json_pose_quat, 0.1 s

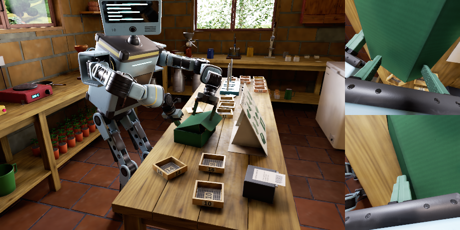R 436 -13 815, 18 45 -87, 98 4 22, 0. L 570 12 903, -7 -43 -90, 99 9 -12, 92. Base. Camera 1175 -1102 1406, -55 75 -37, 81 58 -2
{"right": {"position": [0.436, -0.013, 0.815], "rotation": [0.089, -0.654, -0.714, -0.234], "gripper": 0.000}, "left": {"position": [0.570, 0.012, 0.903], "rotation": [0.120, 0.647, 0.729, -0.189], "gripper": 0.092}, "base": [0.000, 0.000, 0.000]}

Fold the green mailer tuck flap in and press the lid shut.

{"right": {"position": [0.437, -0.013, 0.815]}, "left": {"position": [0.584, 0.024, 0.913], "rotation": [0.114, 0.648, 0.727, -0.196], "gripper": 0.110}}
